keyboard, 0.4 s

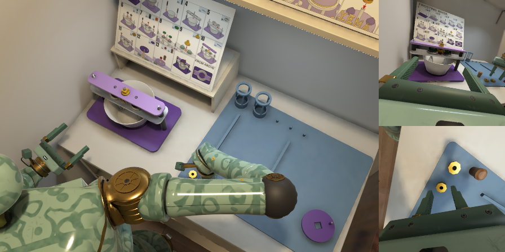R 13 1150 358, 0 100 0, -19 0 98, 44. L -428 1046 476, 70 -4 72, 72 1 -70, 110. Base. Camera 2025, -4 90 44, 100 4 0

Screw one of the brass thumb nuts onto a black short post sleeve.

R> f27 s1 q1
